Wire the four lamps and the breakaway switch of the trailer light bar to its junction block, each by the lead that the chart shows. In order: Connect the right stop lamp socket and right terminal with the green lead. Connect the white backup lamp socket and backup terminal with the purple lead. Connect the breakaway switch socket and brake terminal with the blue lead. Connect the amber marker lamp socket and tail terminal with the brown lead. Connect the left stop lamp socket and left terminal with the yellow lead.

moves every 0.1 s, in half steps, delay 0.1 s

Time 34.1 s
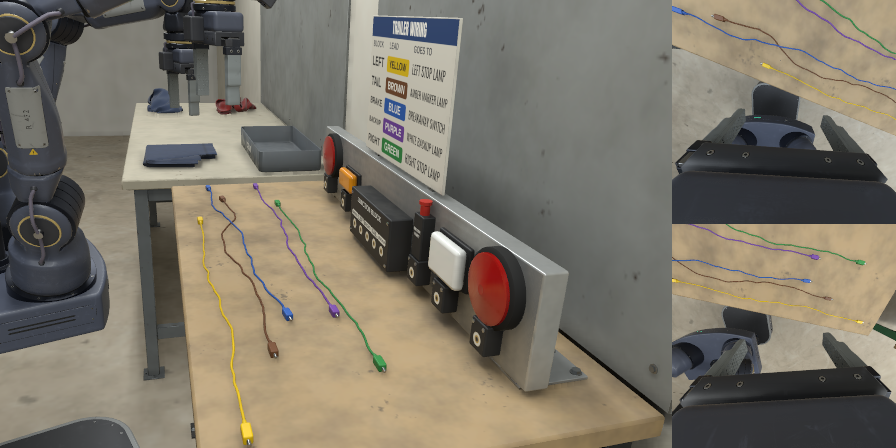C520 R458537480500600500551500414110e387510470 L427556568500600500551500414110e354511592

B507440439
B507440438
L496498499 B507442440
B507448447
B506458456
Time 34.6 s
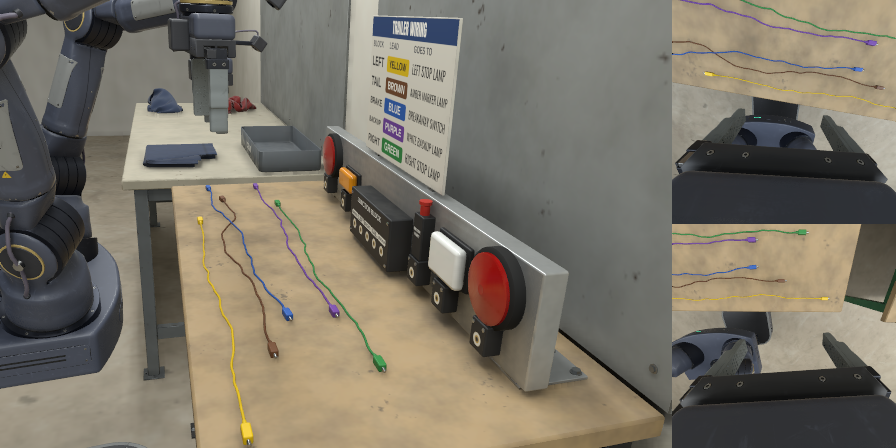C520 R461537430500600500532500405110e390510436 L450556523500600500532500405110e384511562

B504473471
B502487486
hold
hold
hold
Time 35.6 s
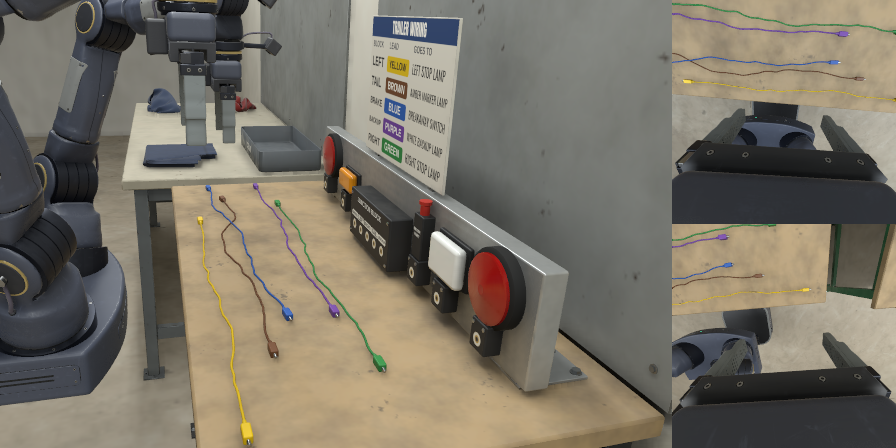C520 R461537419500600500527500404110e390510428 L454556512500600500527500404110e390511554

E528500
E556500
E574500
E571500
hold
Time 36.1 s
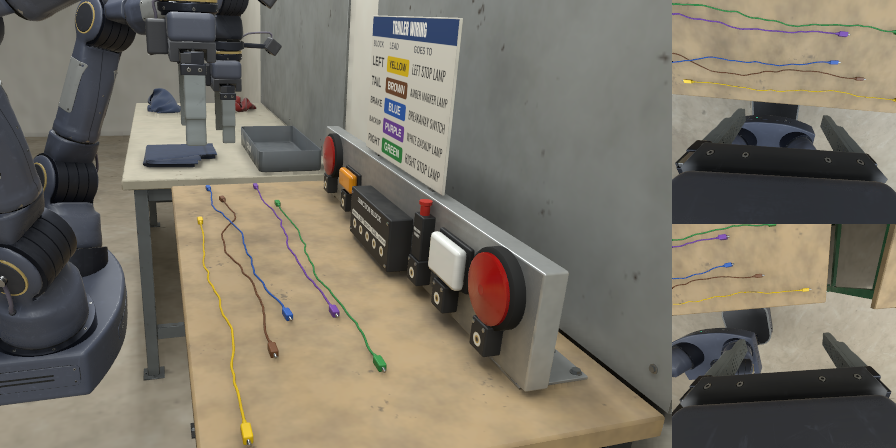C520 R461537419500600500527500404110e390510428 L454556512500600500527500404110e390511554

hold
hold
hold
hold
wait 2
R505504512500500500495 L500502513500500500495
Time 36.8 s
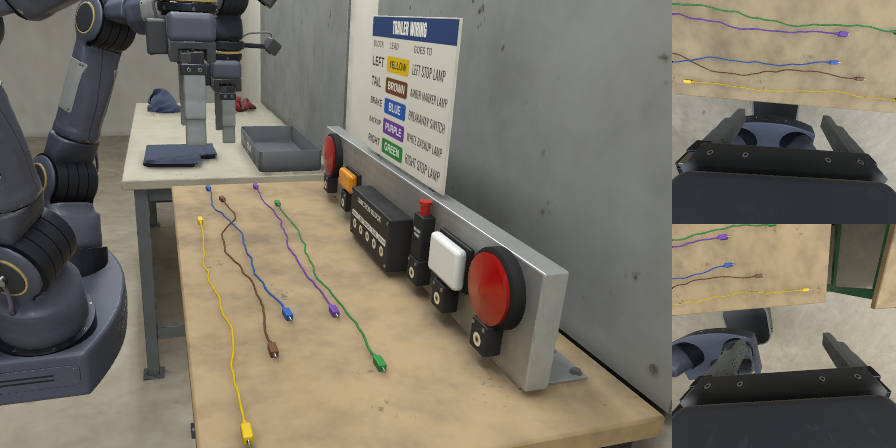C520 R461537419500600500527500404110e390510428 L454556512500600500527500404110e390511554

R514514525501500498483 L505508526501500498483
R525524543501500496500 L514514546501500496500
R534532556502500492467 L518518561502500492467
R545540567503500488500 L524522576503500488500
R551546575504500485478 L527526585504500485476
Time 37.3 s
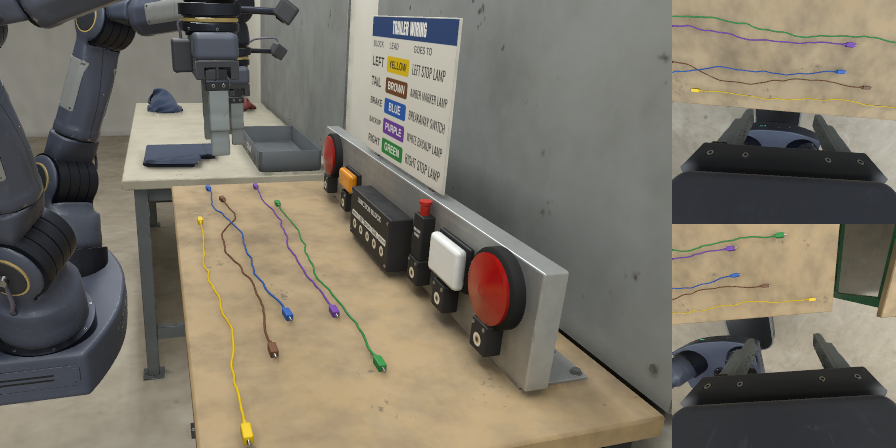C520 R469544430504600501527500404077e392511428 L459560524505600502527500404077e388510560

R554548578505500483500 L529530592504500485500
R554548578505500483482 L530530590505500483482
R555548576505500483500 L528530589505500483500
R553550576505500483483 L528530589505500483481
R553552576506500481500 L531530588505500483500
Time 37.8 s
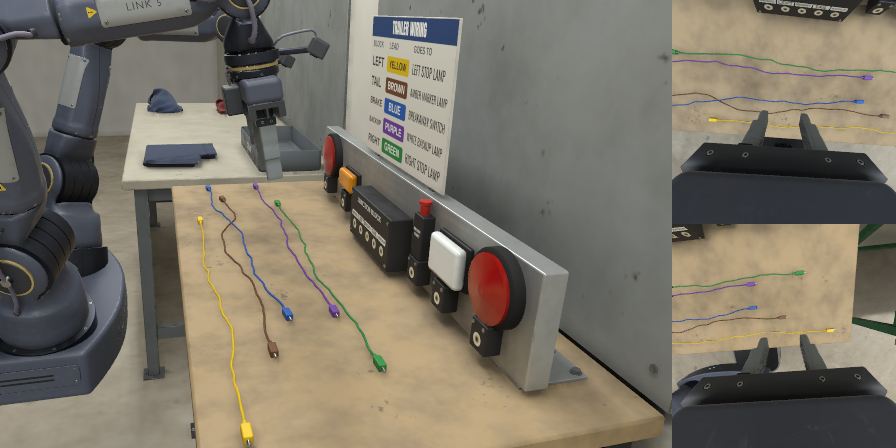C520 R484558450519598505527500404031e398511427 L468568547519598506527500404031e382510569

R553552576506500481495 L531532588505500483495
R553552574505500483500 L529534588505500483500
R555552576505500483500 L528534589505500483500
R553552574505500483500 L529534586505500483500
R552554571505500483500 L529534586505500483500
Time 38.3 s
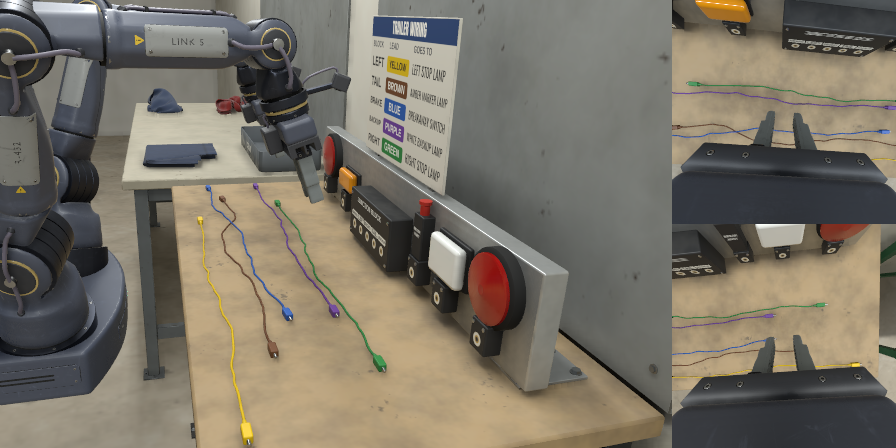C520 R499572469533594509527500404026e409513429 L476577570534594509527500404026e379511574

R552554571505500483500 L528534583505500483500
R549552568505500483500 L525532578504500485500
R540542555504500487500 L519526564503500488500
R533536545503500490500 L514522552
R524526532 L510516536501500496500
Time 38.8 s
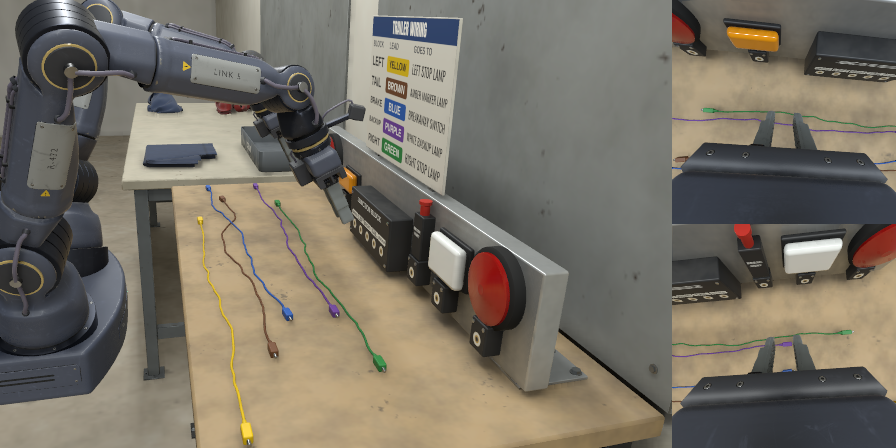C520 R510584485544589512526500404026e422516434 L483585588544589512527500404026e381512578

R514518523 L508512523
R505506510 L503504511
R501500502
hold
hold
hold
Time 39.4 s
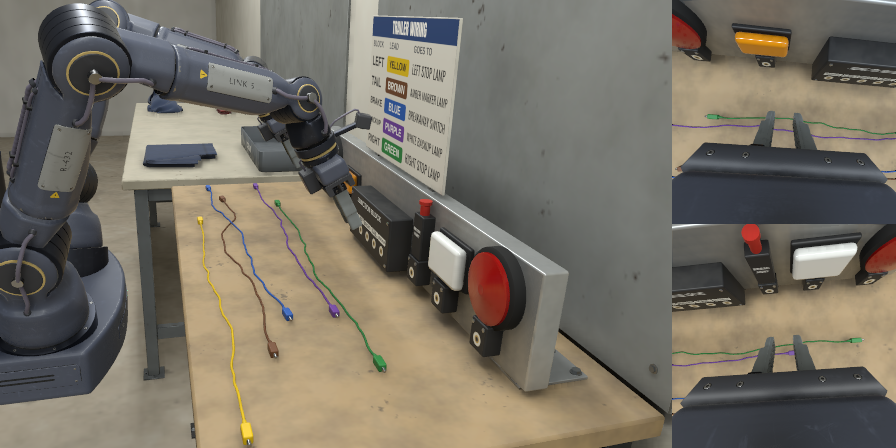C520 R513587488545589512526500404026e425517435 L484587592545589512527500404026e383513579

hold
R496498499 L496498499
L497498497
hold
L498498499
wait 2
R503498484500504500500 L494498513500496500500
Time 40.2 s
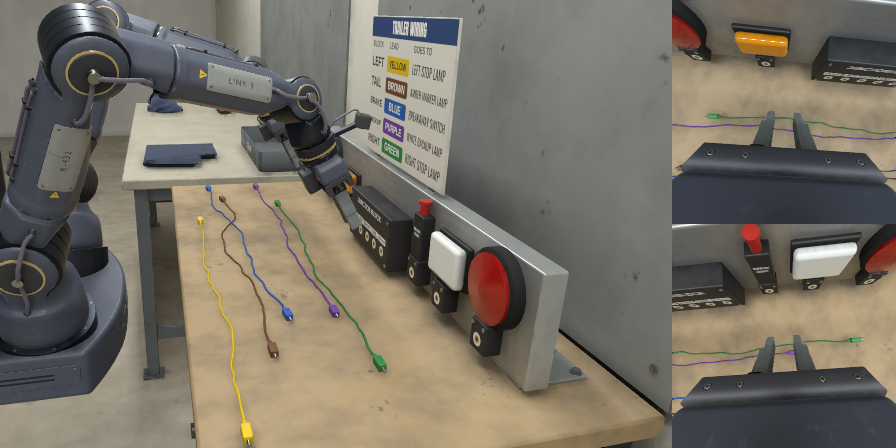C520 R513587488545589512526500404026e425517435 L484587592545589512527500404026e383513579

R506500471500510500500 L490500526500492500500
R509502461500518500500 L487502538500482500500
R507506460500526500500 L487506538500474500500
R508508459500534500500 L485508537500466500500
R508510457500538500500 L484510539500462500500
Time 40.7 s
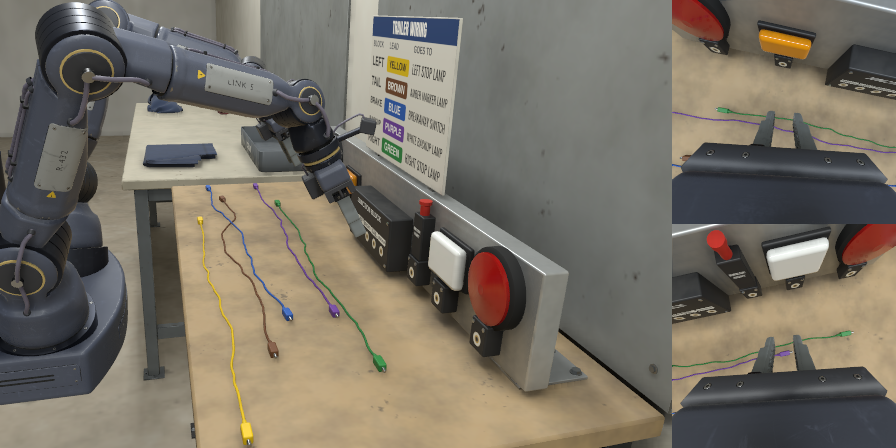C520 R515588479546589504508500400026e424516435 L482588600541589520543500410026e383513578

R510510457501538498500 L484512541500462500500
R510512457501540498500 L486512542501462498500
R507514460500538500500 L485514537501462498500
R505516460500538500500 L485516537500462500500
R508516459498538499500 L485516537502462501500
